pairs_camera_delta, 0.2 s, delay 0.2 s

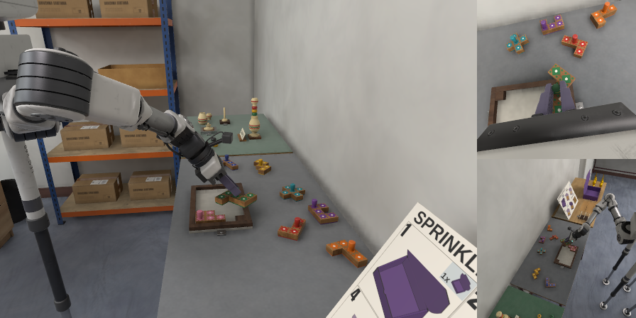R -10 83 889, 62 68 38, 18 34 -92, 15. Base. Camera 507, -1 -93 -36

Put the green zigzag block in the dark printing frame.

position x=-36 y=-33 z=+86 rotation rx=-0.1 ry=-25.8 rz=-9.6 grip=-15 | base forward=+0 left=+0 turn_left=+0.0
